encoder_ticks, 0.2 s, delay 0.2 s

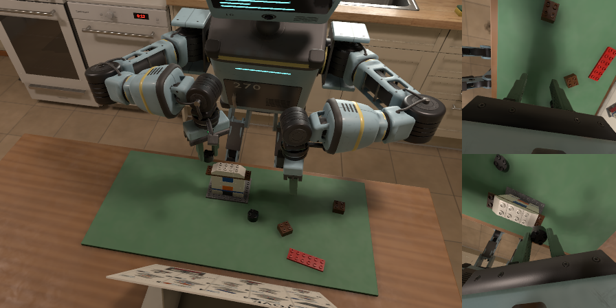R joints 124 33 -79 112 98 -101 44, 445 -115 160, -1 0 -100, 61 -80 0, 31. L joints 126 32 -91 111 -87 97 -13, 458 134 101, 0 13 -99, 100 -4 0, 47. Torso joints 351. Base. Camera 1080 52 843, -68 -11 -72, -17 99 1
3460,2420,1155,3326,3164,896,2543,31,3479,2411,1010,3316,1054,3154,1898,47,351,0,0,2048

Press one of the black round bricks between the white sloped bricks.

3464,2300,1146,3236,3144,901,2503,16,3454,2567,958,3375,964,3166,1773,47,352,0,0,2048
